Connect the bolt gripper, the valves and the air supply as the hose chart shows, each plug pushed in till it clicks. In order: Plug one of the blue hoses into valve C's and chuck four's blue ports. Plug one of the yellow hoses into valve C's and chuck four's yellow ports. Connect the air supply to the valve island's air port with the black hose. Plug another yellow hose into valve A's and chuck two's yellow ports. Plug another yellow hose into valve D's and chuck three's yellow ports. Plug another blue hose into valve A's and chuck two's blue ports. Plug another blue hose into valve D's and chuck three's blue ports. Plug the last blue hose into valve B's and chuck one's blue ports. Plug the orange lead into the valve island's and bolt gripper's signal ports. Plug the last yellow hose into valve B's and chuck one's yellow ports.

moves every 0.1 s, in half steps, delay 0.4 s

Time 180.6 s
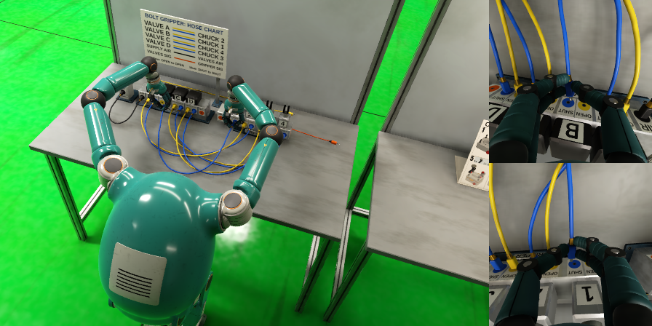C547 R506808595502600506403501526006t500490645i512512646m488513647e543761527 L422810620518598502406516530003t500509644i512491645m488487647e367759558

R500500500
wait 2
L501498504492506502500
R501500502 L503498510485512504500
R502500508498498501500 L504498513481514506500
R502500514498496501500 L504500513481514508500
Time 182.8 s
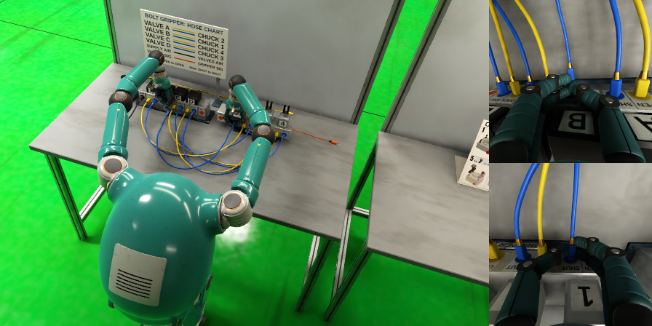C547 R508811601501600505402500519006t500490645i512512646m488513647e536763530 L425811627513598486411518542000t500505645i512494646m488495647e392763566

R499500498
R498500492 Lt500485491
R496500485500502500500
R493500477
R494500479
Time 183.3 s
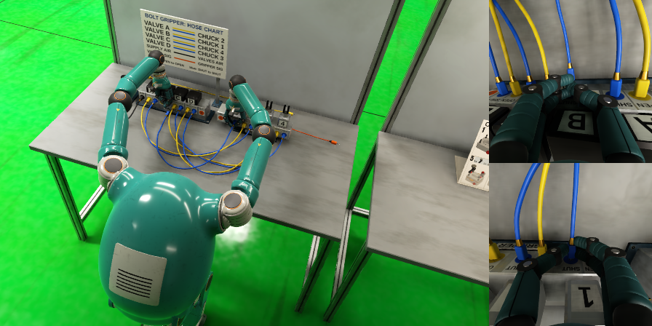C547 R508811601501600505402500519006t500490645i512512646m488513647e536763530 L425811627514598485411518542000t500501643i512497645m488498645e391763566

R496500485498502501500
R498500492
hold
hold
hold
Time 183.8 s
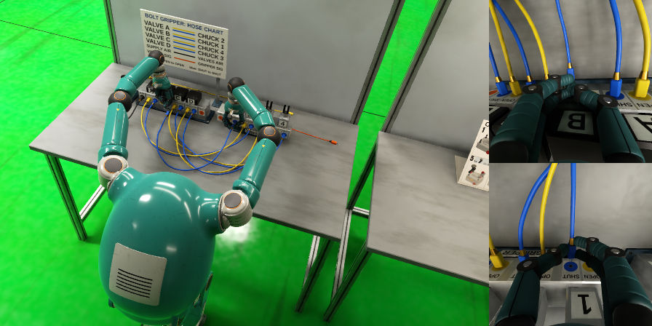C547 R506811597501600505402500520006t500490645i512512646m488513647e541763529 L425811627514598486411518542000t500501643i512497645m488498645e391763566

hold
R502502508500496500500
R506502513500494500500
R506502515
R504500515500498500500
R504500515
